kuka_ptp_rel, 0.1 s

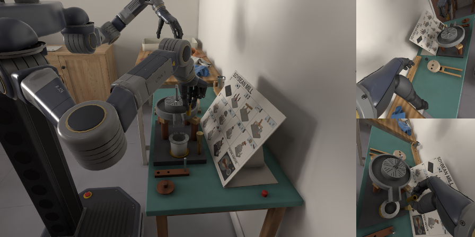R joints 41 83 -76 98 84 -67 0, 497 -67 965, 0 0 -100, 57 82 0, 10, tips 15 34 124, 24 60 125, 7 58 124, -10 42 57, -22 41 52. L joints 78 89 -50 72 104 -101 -40, 441 447 1099, 0 0 -100, -75 66 0, 96, tips 15 17 120, 21 -110 121, 4 -111 123, -13 -111 119, -28 -108 99. Torso joints 518. Base. Camera 414 -720 1301, 6 86 -51, 100 -7 -1

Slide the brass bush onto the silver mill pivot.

R: PTP_REL {A1 -3.24, A2 2.53, A3 1.51, A4 -0.74, A5 0.84, A6 -1.16, A7 2.40}
R: GRIP(0.0)
L: PTP_REL {A1 -0.09, A2 0.29, A3 0.11, A4 -0.23, A5 0.13, A6 -0.15, A7 0.06}
SET_torso({t1 -2.1})
